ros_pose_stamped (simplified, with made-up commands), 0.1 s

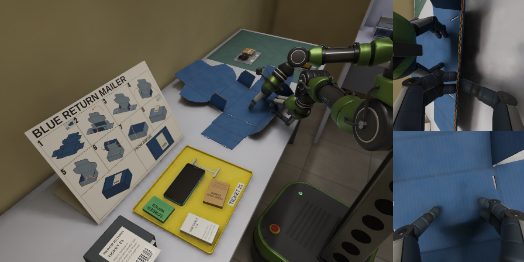R 438 -16 22, 43 -4 -90, 0 -100 5, 71, tips 0 -43 145, 12 44 147, -12 46 146. L 333 31 40, 73 -17 -67, -68 -3 -73, 0, tips 0 8 128, 12 -9 131, -12 -8 130. Base. Camera 13 850 667, 50 -56 -66, -74 -67 1
right_pose: {position: {x: 0.4382, y: -0.0161, z: 0.0215}, orientation: {x: 0.975, y: 0.007, z: 0.220, w: 0.025}}
right_gripper: {position: 0.0708}
right_thumb: {thumb_x: 0.0000, thumb_y: -0.0428, thumb_z: 0.1449}
right_index: {index_x: 0.0115, index_y: 0.0440, index_z: 0.1465}
right_middle: {middle_x: -0.0115, middle_y: 0.0461, middle_z: 0.1457}
left_pose: {position: {x: 0.3329, y: 0.0314, z: 0.0405}, orientation: {x: -0.630, y: 0.661, z: -0.341, w: 0.224}}
left_gripper: {position: 0.0000}
left_thumb: {thumb_x: 0.0000, thumb_y: 0.0084, thumb_z: 0.1281}
left_index: {index_x: 0.0115, index_y: -0.0092, index_z: 0.1307}
left_middle: {middle_x: -0.0115, middle_y: -0.0081, middle_z: 0.1299}
base: {forward: 0.0000, left: 0.0000, turn_left: 0.000}

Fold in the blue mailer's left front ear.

right_pose: {position: {x: 0.4360, y: -0.0189, z: 0.0069}, orientation: {x: 0.977, y: 0.006, z: 0.213, w: 0.032}}
right_gripper: {position: 0.0721}
right_thumb: {thumb_x: 0.0000, thumb_y: -0.0464, thumb_z: 0.1459}
right_index: {index_x: 0.0115, index_y: 0.0436, index_z: 0.1465}
right_middle: {middle_x: -0.0115, middle_y: 0.0430, middle_z: 0.1468}
left_pose: {position: {x: 0.3337, y: 0.0313, z: 0.0402}, orientation: {x: -0.630, y: 0.661, z: -0.341, w: 0.223}}
left_gripper: {position: 0.0054}
left_thumb: {thumb_x: 0.0000, thumb_y: 0.0119, thumb_z: 0.1271}
left_index: {index_x: 0.0115, index_y: -0.0126, index_z: 0.1297}
left_middle: {middle_x: -0.0115, middle_y: -0.0116, middle_z: 0.1289}
base: {forward: 0.0001, left: 0.0001, turn_left: 0.000}
